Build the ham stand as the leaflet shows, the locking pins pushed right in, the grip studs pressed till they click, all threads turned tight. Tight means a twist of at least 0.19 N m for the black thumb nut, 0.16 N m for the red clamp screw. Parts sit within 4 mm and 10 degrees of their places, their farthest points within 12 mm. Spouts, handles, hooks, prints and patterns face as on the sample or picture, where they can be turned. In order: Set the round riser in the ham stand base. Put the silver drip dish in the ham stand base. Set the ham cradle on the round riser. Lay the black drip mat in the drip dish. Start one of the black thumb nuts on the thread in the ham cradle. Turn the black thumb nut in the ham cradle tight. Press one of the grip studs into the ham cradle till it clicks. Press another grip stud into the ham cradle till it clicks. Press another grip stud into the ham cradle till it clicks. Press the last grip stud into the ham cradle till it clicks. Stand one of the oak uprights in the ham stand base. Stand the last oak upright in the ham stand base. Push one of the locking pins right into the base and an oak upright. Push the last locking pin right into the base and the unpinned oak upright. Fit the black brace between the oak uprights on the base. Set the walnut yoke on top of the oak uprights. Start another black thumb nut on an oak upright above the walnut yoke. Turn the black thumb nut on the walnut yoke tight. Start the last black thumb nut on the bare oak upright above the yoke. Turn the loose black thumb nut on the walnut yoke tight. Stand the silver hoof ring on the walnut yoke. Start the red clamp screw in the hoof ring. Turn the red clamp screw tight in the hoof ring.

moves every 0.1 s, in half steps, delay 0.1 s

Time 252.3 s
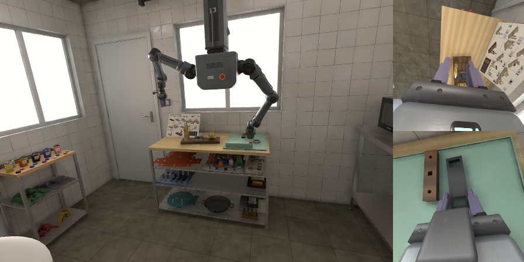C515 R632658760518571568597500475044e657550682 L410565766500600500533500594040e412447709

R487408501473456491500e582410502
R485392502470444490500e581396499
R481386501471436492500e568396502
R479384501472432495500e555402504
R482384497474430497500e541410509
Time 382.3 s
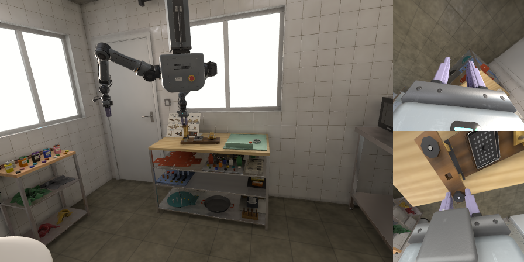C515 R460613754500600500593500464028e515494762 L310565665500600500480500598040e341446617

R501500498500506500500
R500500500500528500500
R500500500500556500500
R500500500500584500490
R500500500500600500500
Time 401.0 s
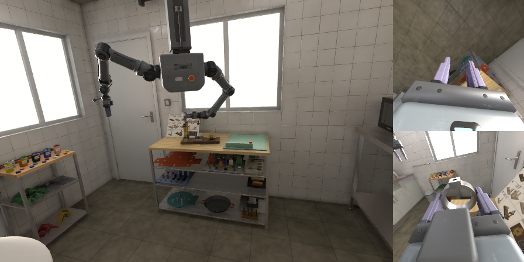C515 R460594766401500513513500599079e573533732 L310565665500600500480500598040e341446617

hold
hold
R500500500
R500504500
R500508500e491504502
R500510500498500501500e491506502
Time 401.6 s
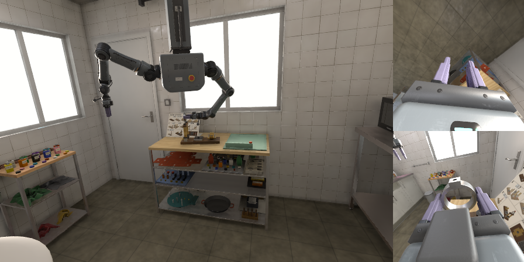C515 R460595766401500513513500599079e572534732 L310566665500600500480500598040e341446617

R500510500e492508500
R499510498
R498510499
R499512502
R502512501
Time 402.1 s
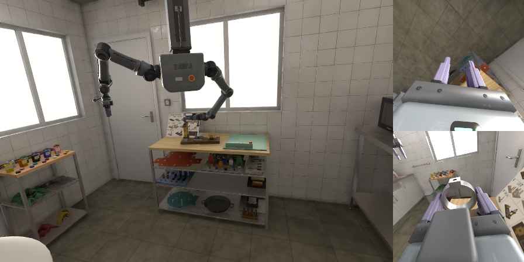C515 R460598766401500513513501599079e570536732 L310565665500600500480500598040e341446617

R500510500
R500508500
R500508500
R500510500
R500510500
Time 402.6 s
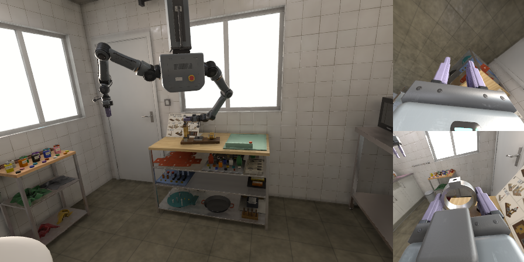C515 R460601766401500512512501599079e568538731 L310566665500600500480500598040e341446617

R500498500500500500500
hold
hold
hold
hold
hold
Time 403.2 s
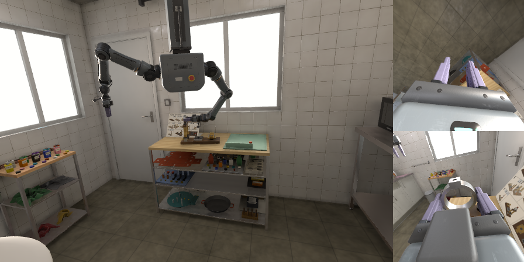C515 R460602766401500512512501599079e568538731 L310566665500600500480500598040e341446617

hold
hold
R500500500500500500510
R500500500500500500509
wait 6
R519500497
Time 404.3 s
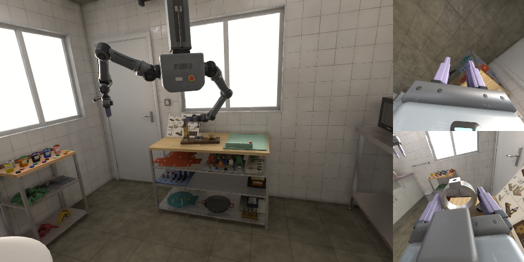C515 R460602766401500512512501599088e568538731 L310566665500600500480500598040e341446617

R539500494
R553500494
R556498492
R551490487501500496500
R547484480501500490460
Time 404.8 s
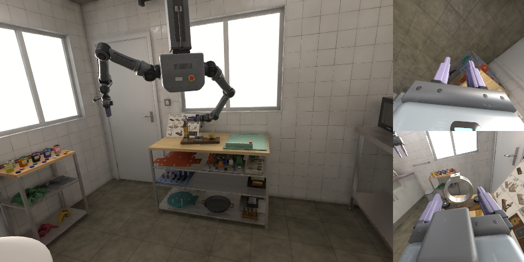C515 R470601765401500513513501599088e574536728 L310566665500600500480500598040e341446617

R558496470501500482460
R576516458500500475460
R588526449502498471500e556436486
R591530448502498469462
R593532448503498468500
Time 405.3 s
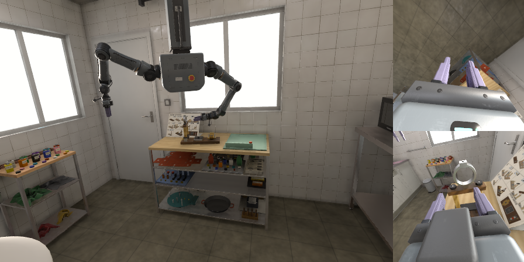C515 R489603755402518513512497599063e589521725 L310566665500600500480500598040e341446617

R594532445501498467500
R595530447500496469500
R595532447500496469500
R593532448500496469500e539458448
R593530447500496469500e536460445
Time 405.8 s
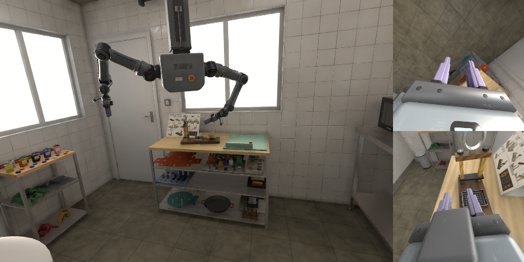C515 R515611741412546511509493599040e602507716 L310566665500600500480500598040e341446617

R597530448501496467500
R597530448500496469500
R597530448500496469500
R596530445500496469500
R595528447500496469500
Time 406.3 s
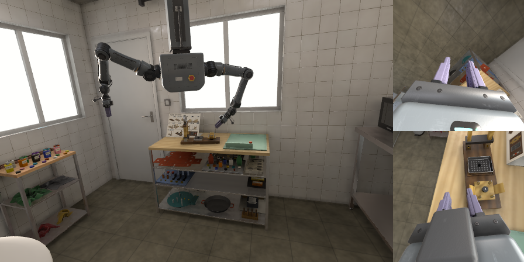C515 R541620726429570509503490600040e609497703 L310566665500600500480500598040e341446617

R597528448499496466500
R599528448499496466500
R598528446498494468500
R597528448498494468500
R600528446498494468500
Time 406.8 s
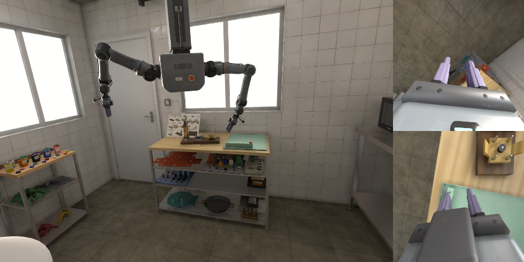C515 R568627711453588506496491600040e612491696 L310566665500600500480500598040e341446617

R600526446498494468500
R599526448498496468500
R597526448498496468500
R597526448498494470500
R590524452497494472500
